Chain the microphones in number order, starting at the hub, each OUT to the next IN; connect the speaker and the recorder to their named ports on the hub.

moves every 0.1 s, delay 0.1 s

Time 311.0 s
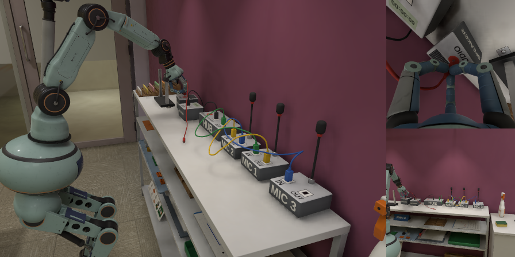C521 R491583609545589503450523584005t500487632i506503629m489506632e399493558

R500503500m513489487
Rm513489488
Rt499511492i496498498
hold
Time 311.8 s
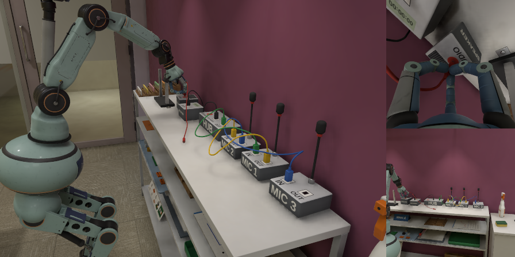C521 R490584609545589503450522584005t500487632i506503629m489506632e400494558

Rt500506495i503502503m507492493
Rt500503497m504495496
Rt500501499i501500500m502498499
Rt500499500i499499498m499501500
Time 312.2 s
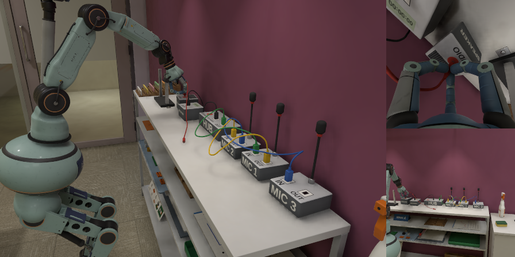C521 R490584609545589503450522584007t500487632i508504632m489506632e400494558

Rt500497500i501500498m497502500
Rt500495500i503502499m496502500
Rt500491500i510506501m492505500
Rt500494500i510506502m494503500
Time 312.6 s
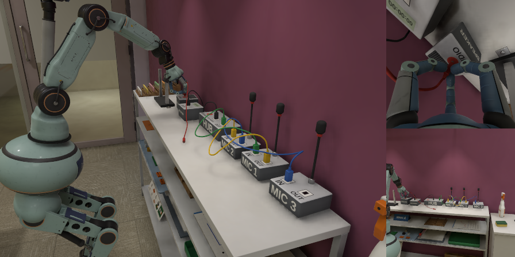C521 R490584609545589503450522584013t500483632i509505629m485508632e400494558

Ri508505503m497502501
Ri504503502
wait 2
R500499500
R500498500
